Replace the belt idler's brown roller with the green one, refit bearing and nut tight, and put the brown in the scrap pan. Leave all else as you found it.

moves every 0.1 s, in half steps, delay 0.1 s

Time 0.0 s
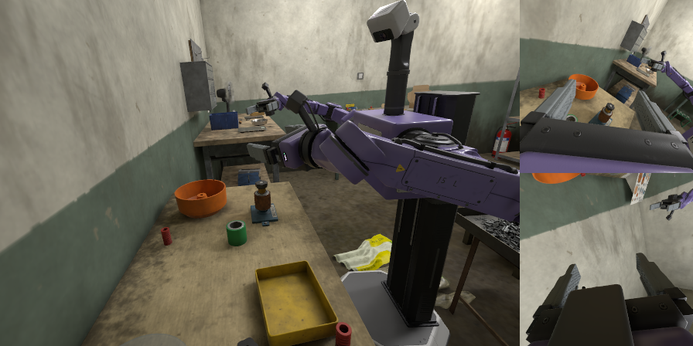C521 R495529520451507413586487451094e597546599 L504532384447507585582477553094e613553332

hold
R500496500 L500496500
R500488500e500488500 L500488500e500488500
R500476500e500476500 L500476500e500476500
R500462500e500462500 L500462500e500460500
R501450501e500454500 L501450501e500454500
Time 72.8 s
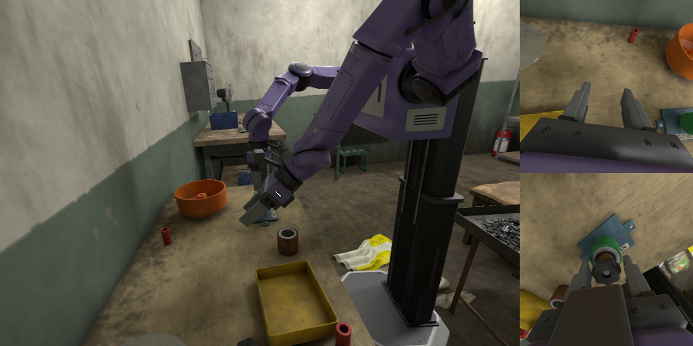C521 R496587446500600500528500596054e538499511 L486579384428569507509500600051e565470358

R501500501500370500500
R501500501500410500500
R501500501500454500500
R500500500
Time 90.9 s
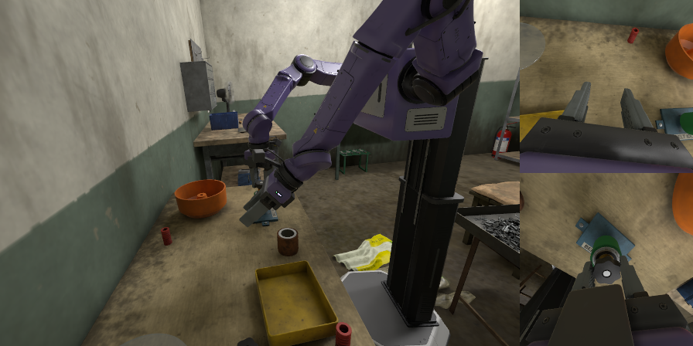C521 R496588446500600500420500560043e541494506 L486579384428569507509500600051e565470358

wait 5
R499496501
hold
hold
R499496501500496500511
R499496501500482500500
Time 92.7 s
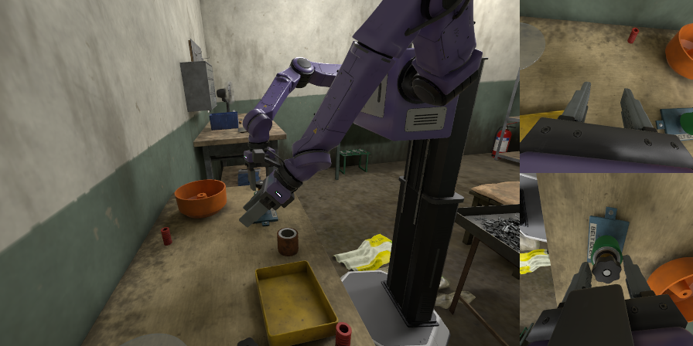C521 R496587446500600500419500442054e539496509 L486579384428569507509500600051e565470358

R500500500500364500500e499504504
R500500500500362500500
R500500500500362500500
R500500500500362500500
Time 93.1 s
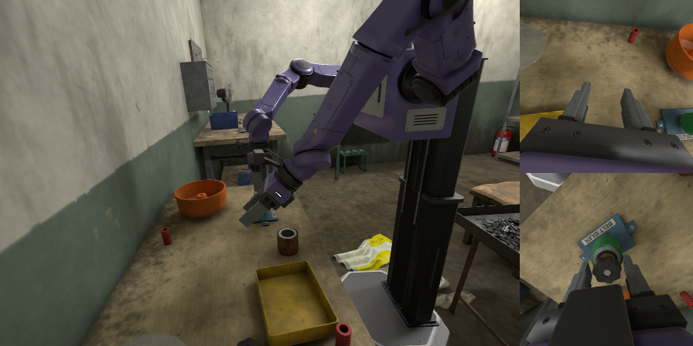C521 R496587446500600500478500403054e539496509 L486579384428569507509500600051e565470358

R500500500500364500500
R500500500500364500500
R500500500500364500500
R501500501500364500500e499502501
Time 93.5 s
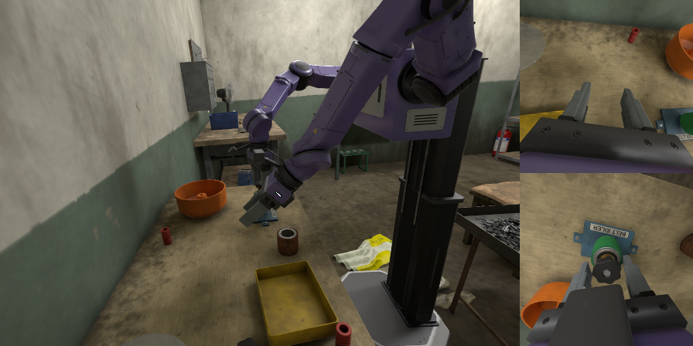C521 R496587446500600500564500423054e539498510 L486579384428569507509500600051e565470358

R500500500500364500500
R500498500500364500500
R500500500500364500500
R501500501500364500500
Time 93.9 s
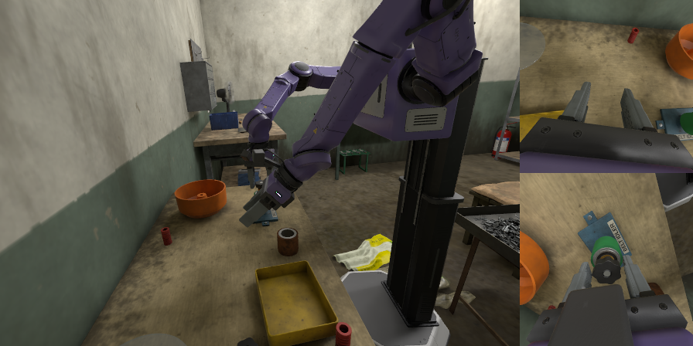C521 R496587446500600500600500495054e538499511 L486579384428569507509500600051e565470358

R501500501500362500500
R500500500500362500500
R500500500500362500500e499502496
R500500500501364499500
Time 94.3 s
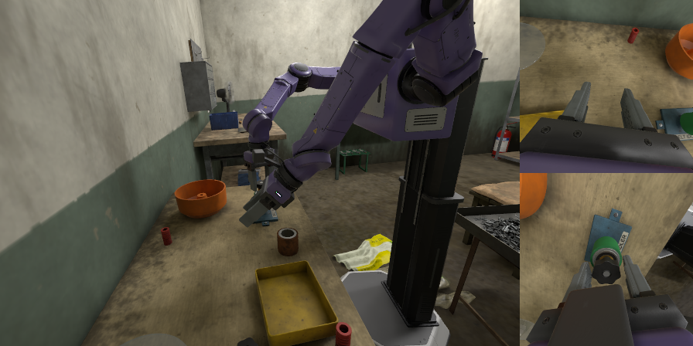C521 R496588446500600500571500570054e538500511 L486579384428569507509500600051e565470358

R500500500500364500500
R500498500500364500500
R500500500500364500500
R501500501500370500500
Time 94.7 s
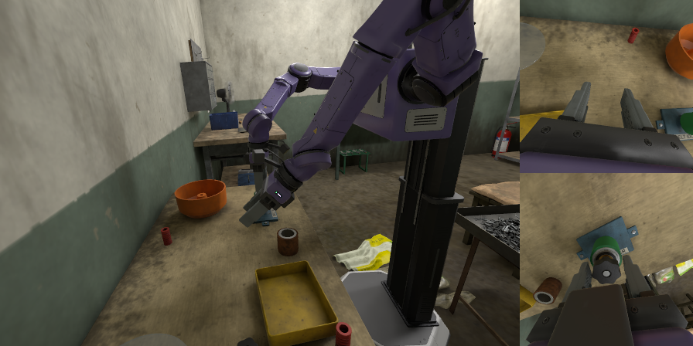C521 R496587446500600500508500600054e538500511 L486579384428569507509500600051e566470358

R501500501501408499500
hold
hold
hold
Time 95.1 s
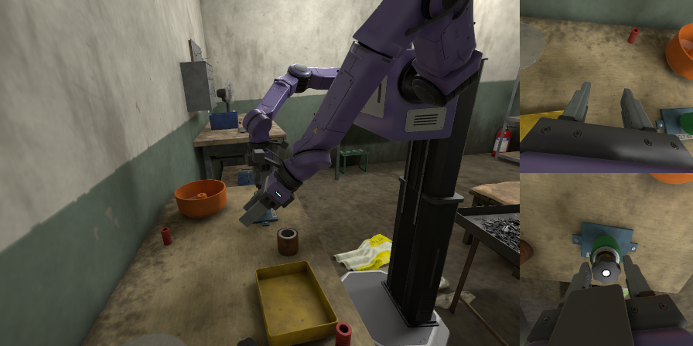C521 R496587446500600501458500591054e538500512 L486579384428569507509500600051e566470358

hold
hold
hold
R500502500
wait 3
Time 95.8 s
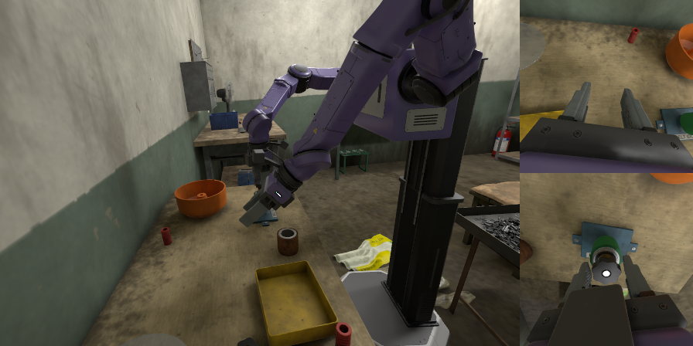C521 R496588446500600501459500591054e538501511 L486579384428569507509500600051e566470358

R500500500500506500460
R500500500500518500460
R500500503500554500460
R500500503500592500490e501492499
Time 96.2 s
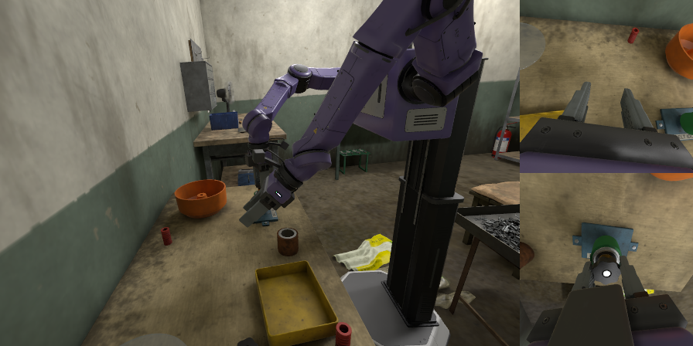C521 R496588446500600501464499593043e538501511 L486579384428569507509500600051e566470358

R500500503500622500490
R500500503500632500490
R500500503500634500500
R500500503500634500500
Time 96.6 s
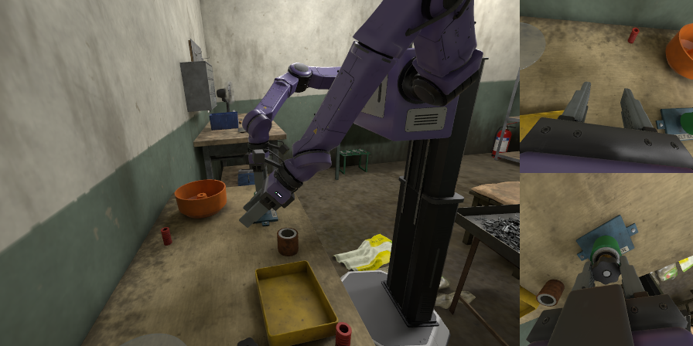C521 R496588446501600500532500595043e538500511 L486579384428569507509500600051e565470358

R500500503500636500500
R500500503500636500500
R500500503500636500500e501492496
R500500503500634500500
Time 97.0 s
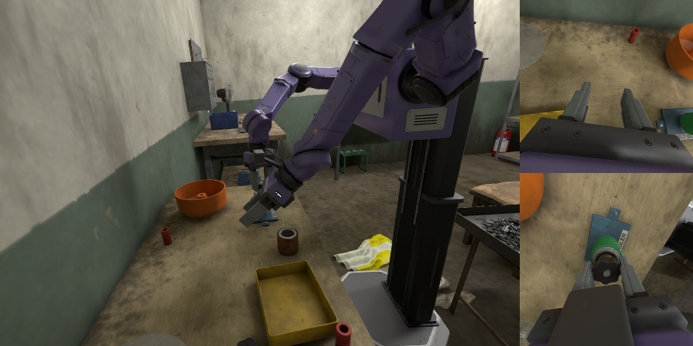C521 R496588446501600500591500542043e538500511 L486579384428569507509500600051e565470358

R500500503500634500500
R500500503500634500500
R500500503500634500500
R501500504500634500500
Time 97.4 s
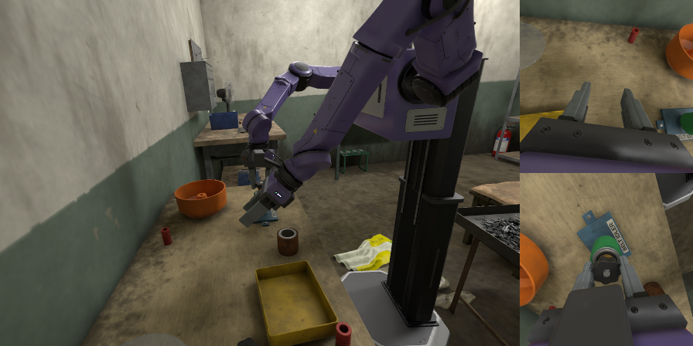C521 R496588446500600499589499455043e538499511 L486579384428569507509500600051e565470358

R501500504500636500500
R501500504500630500500
R500500503501592499500
R499500501500550497500
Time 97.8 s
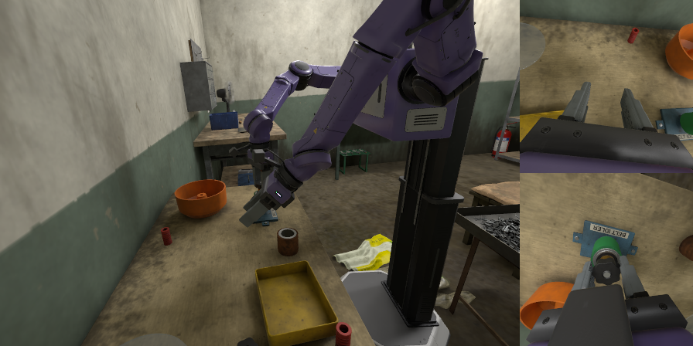C521 R497588446499600500537500407044e539498510 L486579384428569507509500600051e565470358

Re503494494
hold
hold
hold
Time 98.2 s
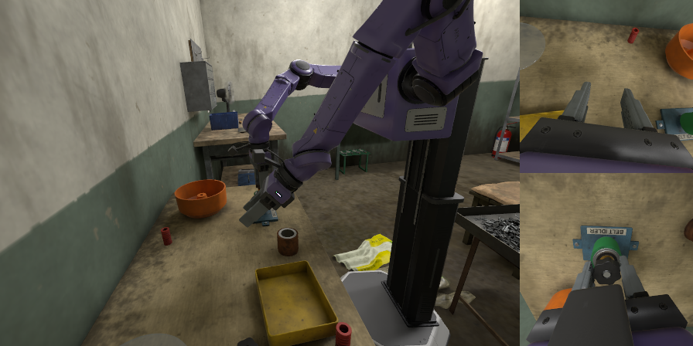C521 R497588446500600500530499405043e539497510 L486579384428569507509500600051e565470358

R499498501499502501515 L518508507500496500538
R499494501 L538516512500492497500
R500472500 L565528522500488497500
R500446506500502503500 L579534528500486497500
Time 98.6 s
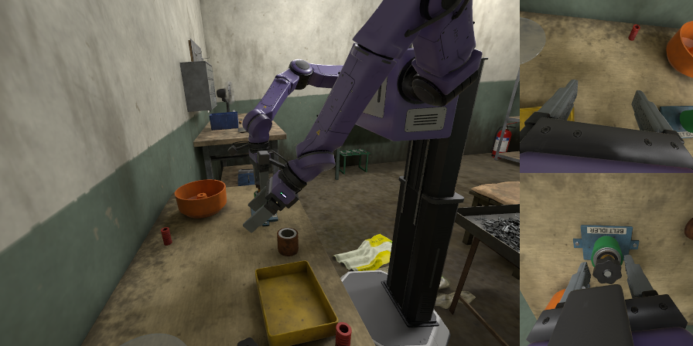C521 R496587446500600499530499405058e539497510 L490581385428569505506500600088e565470358

R497428525499502510500 L594542531499484499500
R496428552497504520500 L598544532500482500500
R491446584493506530500 L595542532500484497500e468530513
R489464605492506537500 L588538531500484497500e465532516
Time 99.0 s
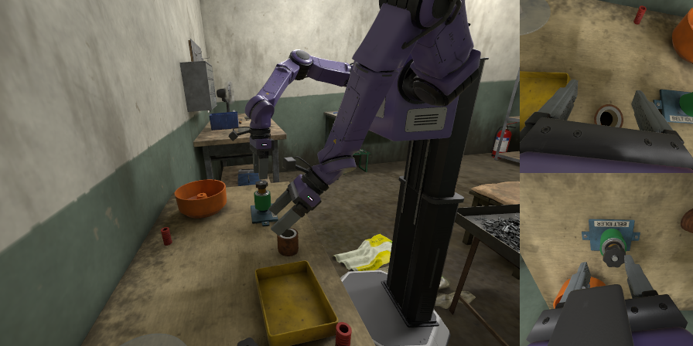C521 R496576452492600498528500404058e539488516 L506588390428570498497500600089e562473359

R491478617490506541500 L571530525500488497500e468530516
R492482619490506544500 L554524519500490500500e473528510
R492482619490508544500 L530514510
R494480617490508544500 L514506503500498500500
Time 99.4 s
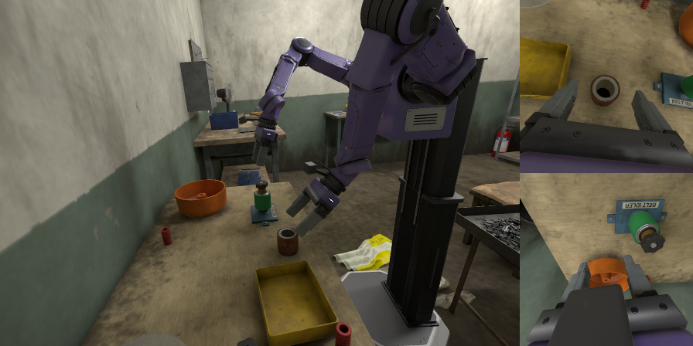C521 R493571474464593492524501403058e546472539 L518593395429570492489500599089e556479362

R492480619490508544500
R494480620490508544500
R492480616490506544500
R492480608490506541500
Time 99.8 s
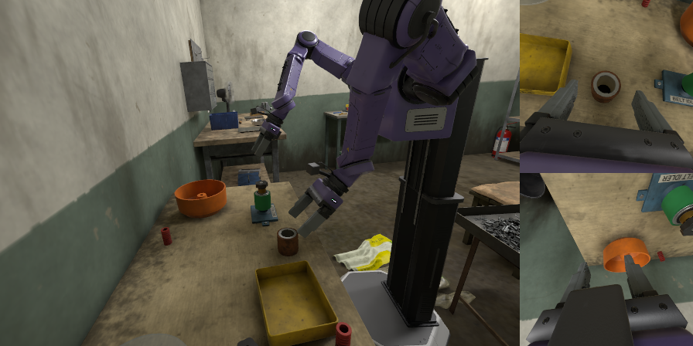C521 R492568493443582489519501402058e552467550 L519593395430571492489500599089e556479362

R493482586493506535500
R496486564496504527500
R497490534499502516500
R497496514
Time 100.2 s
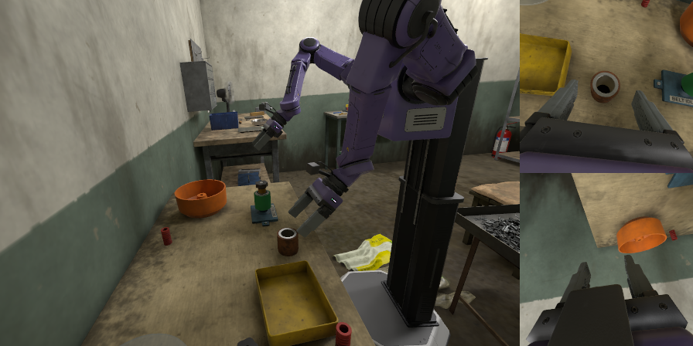C521 R491565507428568488517500401058e560471567 L519593395430571492489500599089e556479362

hold
hold
hold
L486522500
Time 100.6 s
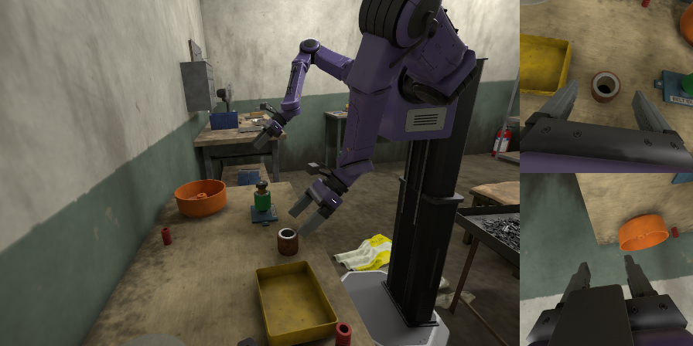C521 R491565508427567488516500401058e561472569 L519593395430571492489500599089e556479362

L469546497
L455568495
L449574495
L455564495e472554514
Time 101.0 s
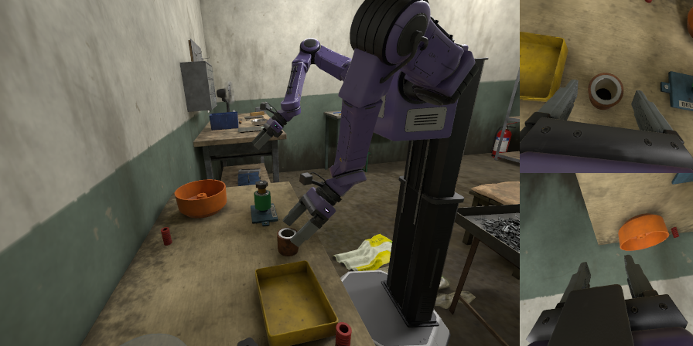C521 R491565508427567488516500401058e561471569 L512603394430571492489500599089e551488363

L466550497
L482528499
hold
hold
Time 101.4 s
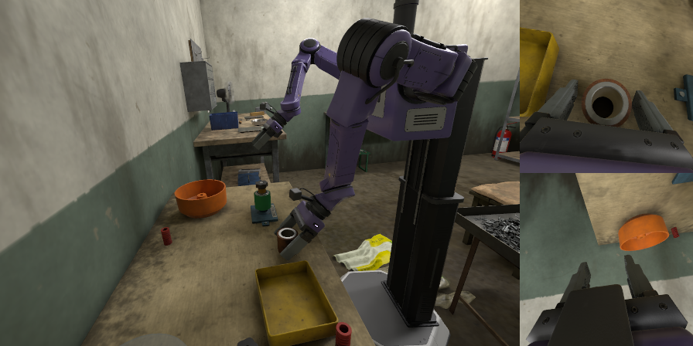C521 R491565508427567488516500401058e561471569 L508610394430571492489500599089e549494365

hold
L501498499500500500460
L500500500500500500460
L500500500500500500460
L500500500500500500460
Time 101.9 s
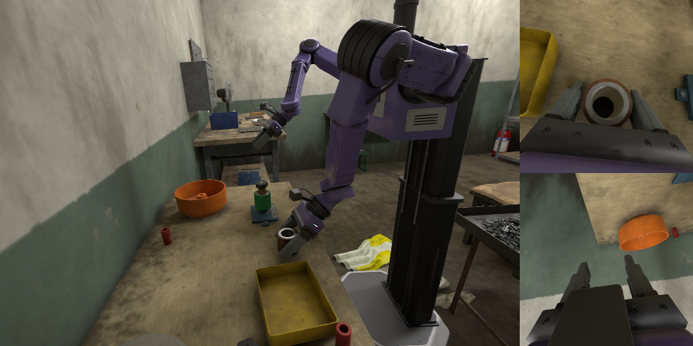C521 R491565508427567488516500401058e561471569 L508610393430571492489500599062e549494365

L500500500500500500490
L500500500500500500490
L500500500500500500490
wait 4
L500476500
L500452497
L500426483500496500500
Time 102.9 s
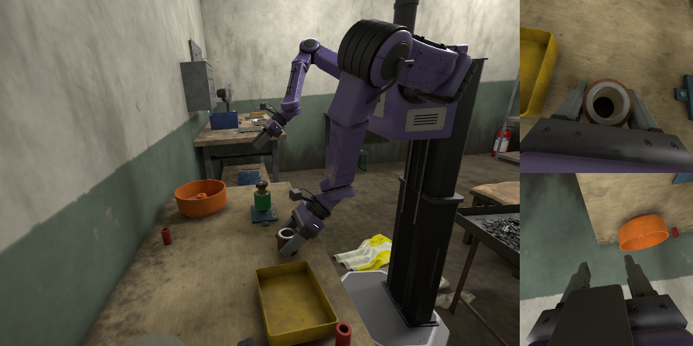C521 R490565508427567488516500401058e561471569 L507608393430571492489500599062e550491364

L503418460500490500500e548424477
L505438429500480500500
L508466401500470500500
L508492381500464500500
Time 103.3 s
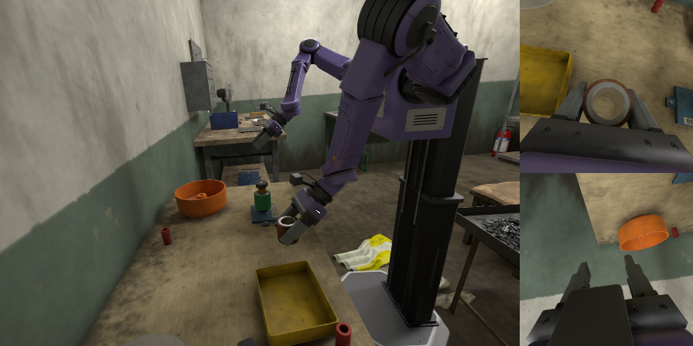C521 R491565508427567488517500401058e561472569 L508596388430571489484500599062e556481360

L506504374500462500500e538498464
L508508375499464501500e531502472
L509508385499466501500
L508506407497472500500
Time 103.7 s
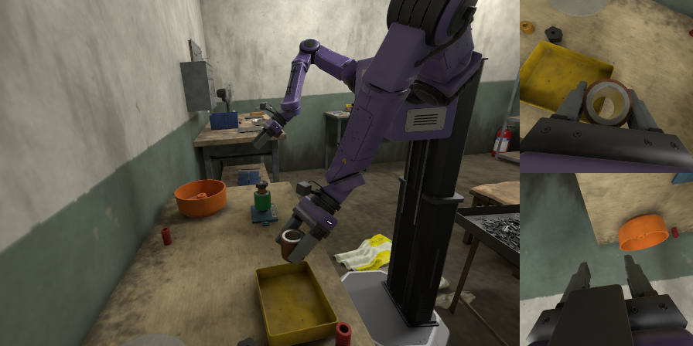C521 R491565508427567488517500401058e561471569 L509596367434571475463499593062e564480353

L507502431499478499500
L504500459
L503500483500494500500
hold
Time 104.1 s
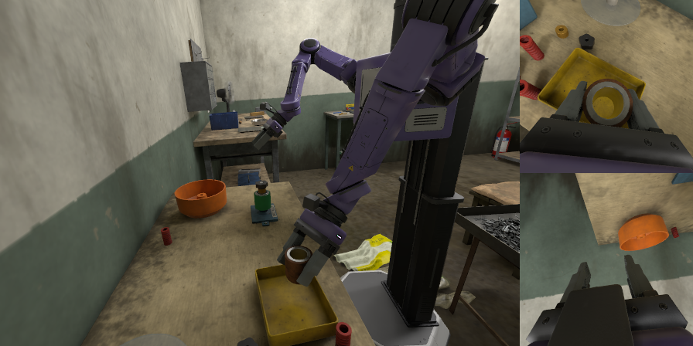C521 R491565508427567488517500401058e561471569 L511597353439571465451500587062e567480350

hold
hold
L489502486
L476508473
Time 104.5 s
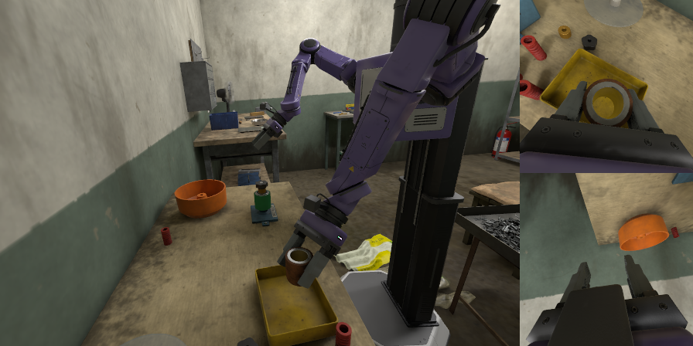C521 R491565508427567488516500401058e561471569 L511597352439571464450500586062e568481350

L470518465
L473528468
L483540480
L493546490e482542499
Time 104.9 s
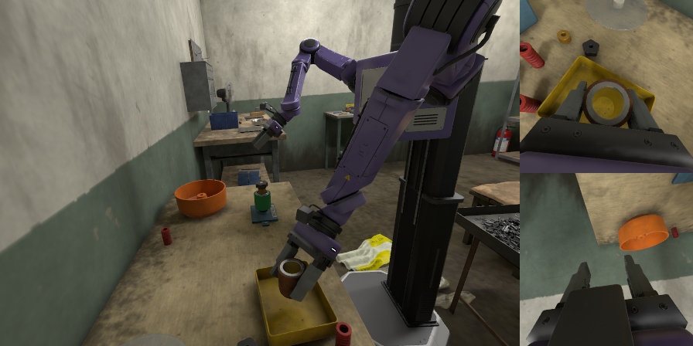C521 R491565508427567488517500401058e561471569 L505602346439571464450500586062e567486349

L499544499
L501534501
L501520501
hold
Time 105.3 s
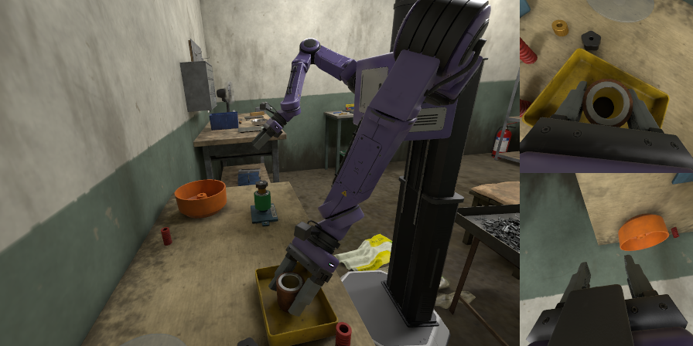C521 R491565508427567488516500401058e561472569 L505608346439571464450500587062e564491349

hold
hold
hold
L500502500500500500512
L500496500
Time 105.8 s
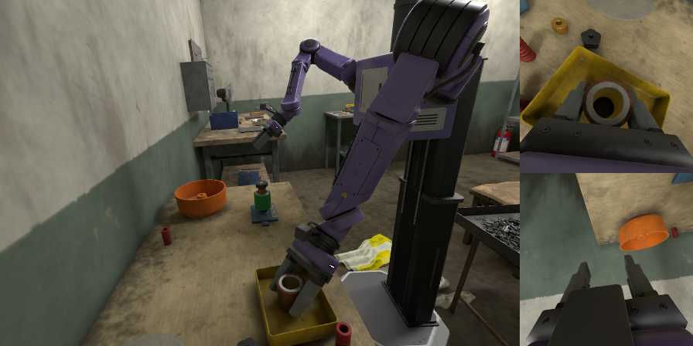C521 R491565508427567488516500401058e561472569 L505609346439571464450500587069e564492349

L507476504
L514448508
L524418513e533424504
L528398517e541404512
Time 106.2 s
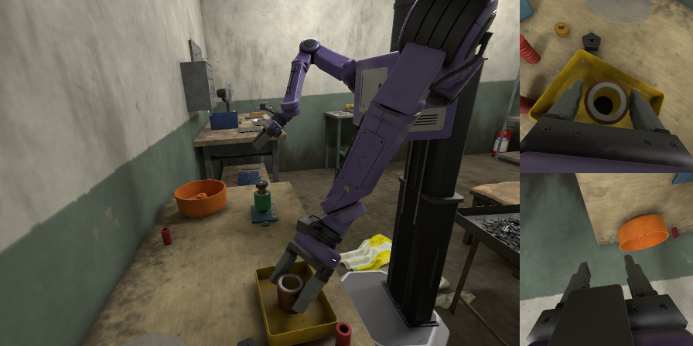C521 R490565508427567488516500401058e561472569 L507602347439571465450500587074e567485348

L531388520e547392524
L531390517e551394531
L527406513e545410534
L520428508
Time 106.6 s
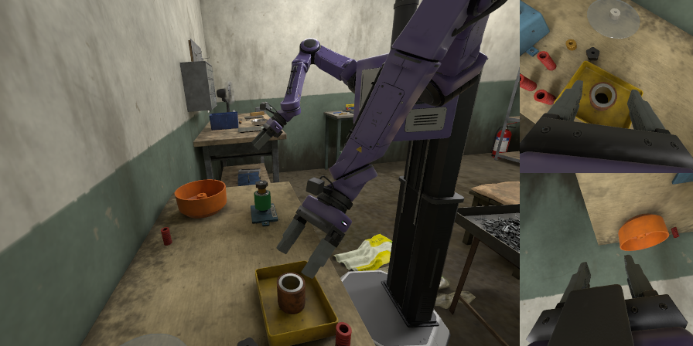C521 R491565508427567488516500401058e561471569 L513583351438571465450500587074e576467353

L511458506
hold
hold
hold
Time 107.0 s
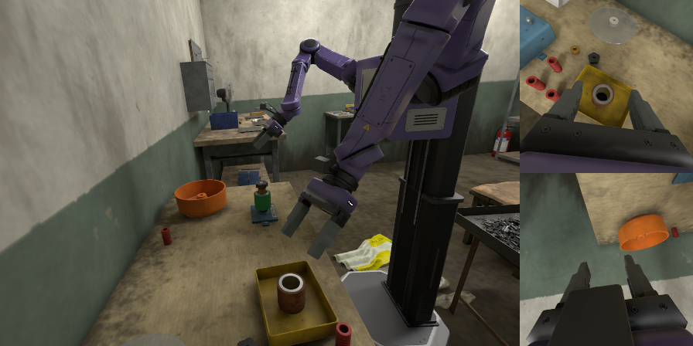C521 R491565508427567488516500401058e561471569 L514578351439571465450500587074e579462355

hold
hold
hold
hold
